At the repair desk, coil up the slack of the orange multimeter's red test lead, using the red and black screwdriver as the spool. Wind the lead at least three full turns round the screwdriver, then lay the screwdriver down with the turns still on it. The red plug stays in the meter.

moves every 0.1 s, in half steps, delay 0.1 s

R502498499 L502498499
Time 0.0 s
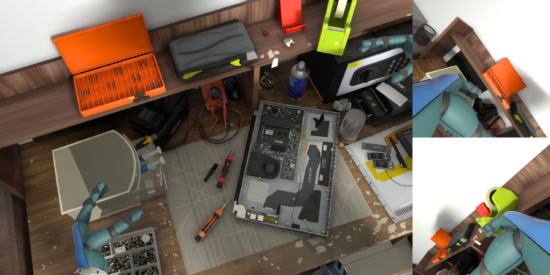C561 R578673390405504468469514594096t515488623i521606624m504606625e649729327 L442677314559500581577471443096t515512623i521394624m504394625e480730225

Rm500498500
Ri498500500m500481499
Ri496500500m500456485
Ri495500500m501445462
Rm502460457
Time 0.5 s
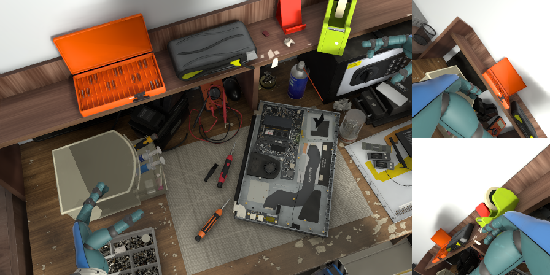C561 R578673390405504468469514594085t515488623i518605624m504571617e649728327 L442677314559500581577471443096t515512623i521394624m504394625e480730225

Ri498500500m502483470
hold
Rm500499494
Rt500501500i500499500m500500495 Lt500499500i500501500m500501500
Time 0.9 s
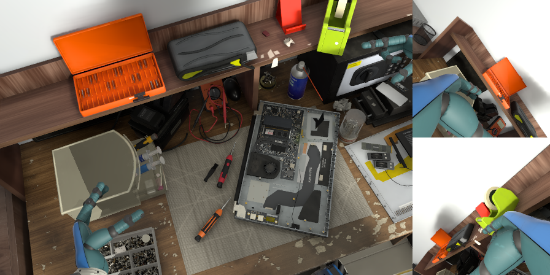C561 R578673390405504468469514594072t515488623i516605624m506543579e649728327 L442677314559500580577471443096t515512623i521394624m504394625e480730225

R498500497500504497500t500512501i500489501 L507502503497500502500t500489501i500512501m500512500
R492506496500508493500t500513501i500487501 L516512508491500509500t500488501i500514501
R485512493499514486500t500513499i499485495 L529524516485498513500t500486501i500513500m500512500
R480518492500520480500t500511493i500486487 L538536525479498518500t500487500i500512500m500512500
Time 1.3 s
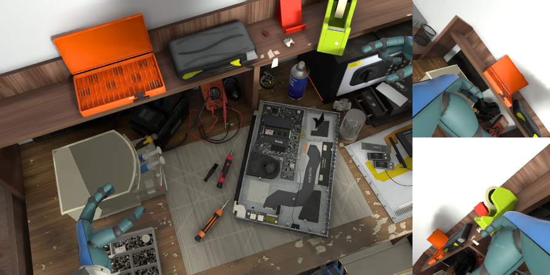C561 R577674390405508471473515595054t515499624i516593625m506544574e649729327 L444679315559506580578471445080t515501624i521407625m504405625e480730225

R476520490501524477500t500513485i500487484 L545542532475498520500t500488500i500512500m500512500
R474520492500524476500t500511484i501490488 L548542532474498522500t500488500i500512500m500512500
R474522492500524476500t501511489i501491495 L547542530474498522500t500489500i500512500m500512500
R474522492500524476500t501511495i501491499 L547544530475498523500t500490500i500511500m500512500
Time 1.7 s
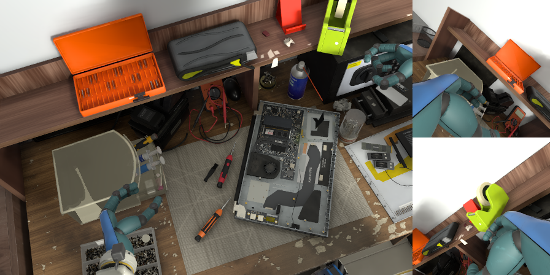C561 R572679389404523487491518598029t516515609i516575608m506544574e652728326 L453689322555528579583474451050t515486625i521422625m504420625e480729223

R473522490499524478500t502510499i501495500 L546544533475498523500t500491500i500505500m500507500
R473520493499524478500t501509500i501495500 L545542532474498522500t500497500i500504500m500505500
R471520491500524476500t500501500i500498499 L546542533474498522500t500497500m500504500
R473522493500524476500t499502498i501491496m500500498 L548544532474498522500t500497499i500504499m500502499
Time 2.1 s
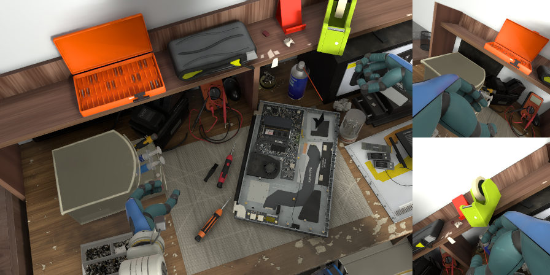C561 R566685388408538503511519598013t517527607i517568608m506543574e652726329 L462699328548550572587479456033t515478625i521431625m504430625e478728223

R473522493500524476500t500500499i500497500m499500500 L548544532474498522500t501486497i500510498m500505499
R471522491500524476500t501502500m500500501 L548544532475498520500t500495499i500503499m500502499
R471520491500524476500t501504499i501497500m501500500 L546544533475498520500t501491498i500505499m500504499
R470522492500524476500t501512496i502489495m500500497 L547544535474500522500t499506502i500494502m500498501
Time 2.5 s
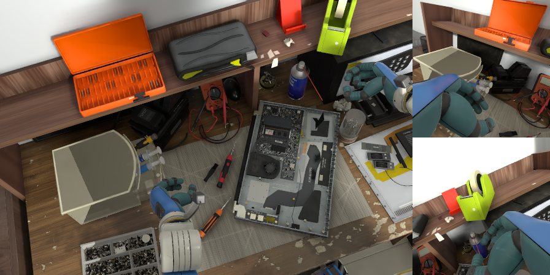C561 R561690387417554518530515594010t517528606i518564607m506543574e647724337 L471710335538568562591485461019t516469623i521437624m504434624e475727229

R471522494500524476500t500500501i500501501m500500501 L547544535474500522500i500494501
R471522494500524476500t500497502m500500501 L549544534475498523500
R473520493499522478500 L548542532476498522500t500503500i500498500
R469518491499520478500e463450559 L545542531475498520500
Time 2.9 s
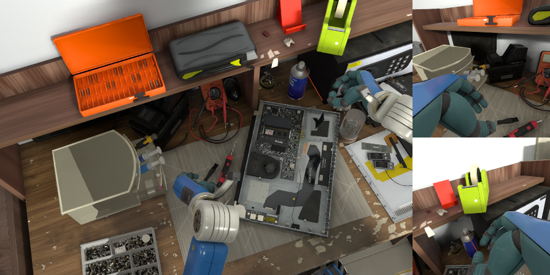C561 R555696387432566531548509587007t518531606i518563608m506543574e637720345 L480720341525584549593492465027t515474625i521432625m504432625e473725241

R466514487500516480500e509372605 L540536528479498518500
R478512494501516484500e533314620 L532528521483500515500
R494514499498514487500e520328589 L526522516487500509500
R496510498497512490500e497378554 L521516512490500507500
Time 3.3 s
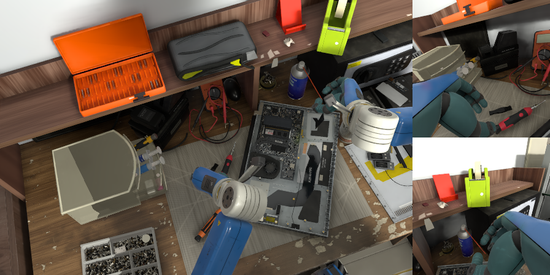C561 R550700386445574539559501581009t518530606i518564608m507543574e635698363 L487728346514592536594499466028t515475624i521431625m504432625e474724253

R495504496497506492500e490420530 L514510509492500506500
L508504504
hold
hold
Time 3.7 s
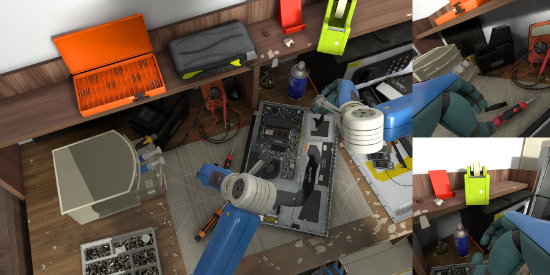C561 R550701386450577541563500578009t518530606i518564608m507543574e635680370 L489730348511594532594500466028t515475624i521431625m504432625e475724258

R500498497500500500500
hold
hold
hold
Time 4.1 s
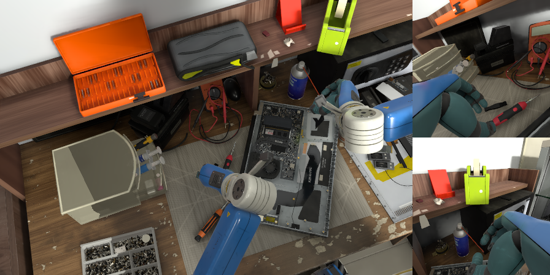C561 R550701386450577540563500578009t518530606i518564608m507543574e635680370 L489730348511594532594500466028t515475624i521431625m504432625e475724257

R500496497
R501494494 L500496497
hold
R500496497
hold
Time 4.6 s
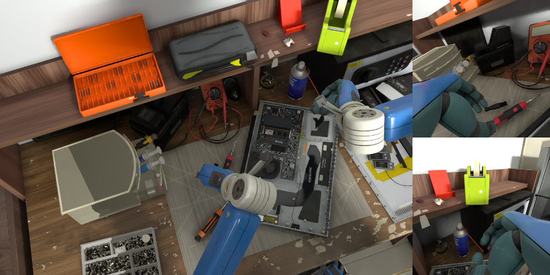C561 R550701386450577540563500578009t518530606i518564608m507543574e634680370 L489730348511594532594500466028t515475624i521431625m504432625e475724257

hold
L501504502494498505500
L503510508486498508500
L506518515477498512500
L507524520471500514500
L510522520471500514500e491464559
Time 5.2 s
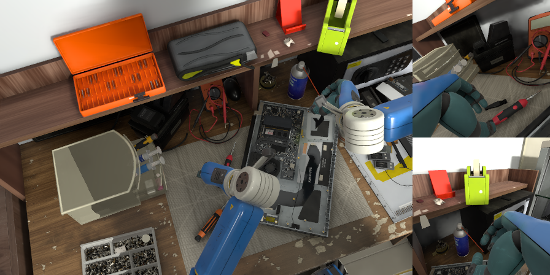C561 R550701386450577540563500578009t518530606i518564608m507543574e634680370 L490733349507597523594501467028t515475624i521431625m504432625e476723263

L510520517475502510500e435404567
L501522509481498509500e423390554
L492526499489496505500e454430528
L498524497496498501500
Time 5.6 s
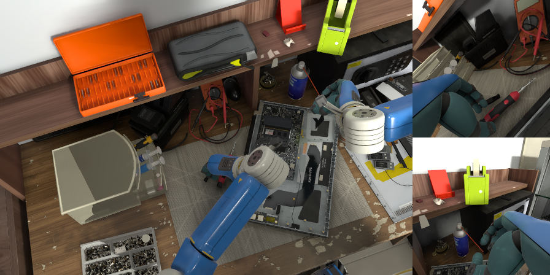C561 R550701386450577540563500578009t518530606i518564608m507543574e634680370 L491738352498600506594504467028t515475624i521431625m504432625e467708275

L500518497
hold
hold
hold
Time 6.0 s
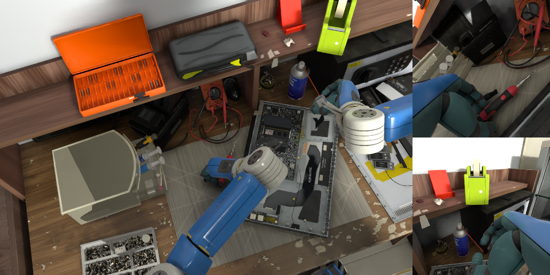C561 R550701386450577540563500578009t518530606i518564608m507543574e634680370 L490742352497600504594504467028t515475624i521432625m504432625e466706276

Lt500495500i500505500m500505500
L500496497
Lt500495500i500505500m500505500
Lt500496500i500505500m500506500
L500496500t500496500i500505500m500505500
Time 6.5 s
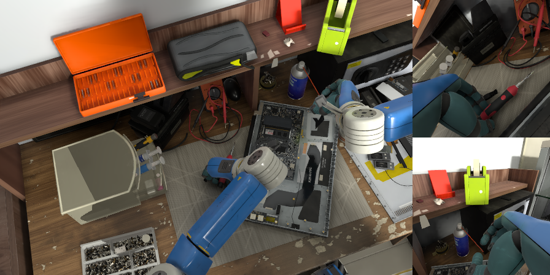C561 R550701386450577540563500578009t518530606i518564608m507543574e634680370 L490742352497600504594504467019t515470624i521436625m504437625e466706275

Lt500496500i500505500m500506500
Lt500499500i500501500m500501500
L500496497t501491497i500505498m500503498
Lt501483494i499510496m500505497
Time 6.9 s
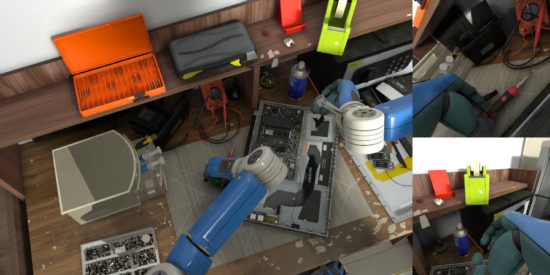C561 R550701386450577540563500578009t518530606i518564608m507543574e634680370 L490742352497600504594504467014t515469625i521440626m504441626e466706276

Lt502478491i499514494m500507496
hold
Lt502479493i499514495m501508497
hold
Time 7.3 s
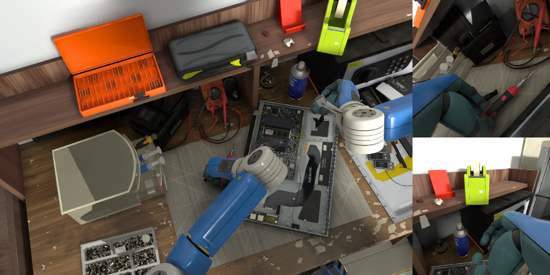C561 R550701386450577540563500578009t518530606i518564608m507543574e634680370 L490742352497600504594504467011t515467624i521441625m504441625e466706276

L502496499
L502492499
L499486498
L499476498
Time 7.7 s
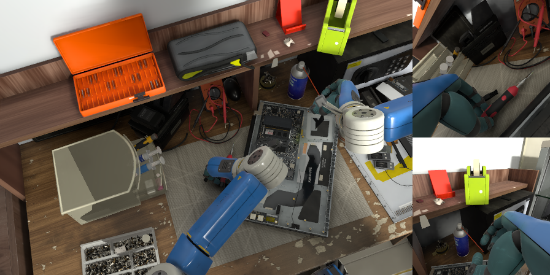C561 R550701386450577540563500578009t518530606i518564608m507543574e634680370 L490742352497600504594504467011t515467624i520441625m505441626e466706276

L500460497
L500440497502502499500e476450518
L491432491503508498500e450420506
L478436484508516494500e437418474
